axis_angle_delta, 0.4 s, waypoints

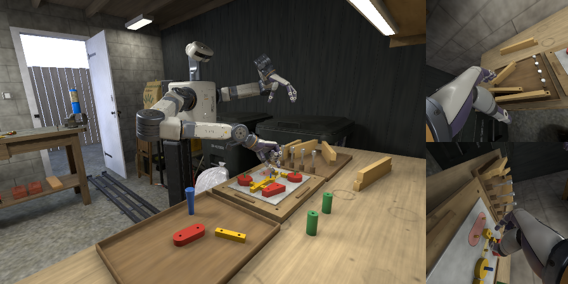R 562 -272 65, 57 -9 -82, 32 94 12, 18, tips 15 24 124, 16 69 125, 7 44 70, -10 41 62, -22 39 56. L 528 46 314, 0 0 -100, -100 0 0, 96, tips 15 12 123, 21 -106 124, 4 -106 125, -13 -107 122, -28 -104 102. Base. Camera 695 -1107 384, -43 87 -24, 90 44 -4

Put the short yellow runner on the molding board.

right position: 0.0 0.0 1.2; rotation: 0.51 -0.04 0.86 0.3; gripper: 1.7; thumb: 0.0 0.0 0.0; index: -0.1 0.0 0.0; middle: 0.0 0.0 0.4; ring: 0.0 0.0 0.4; little: 0.1 0.0 0.4
left position: 0.0 0.0 0.0
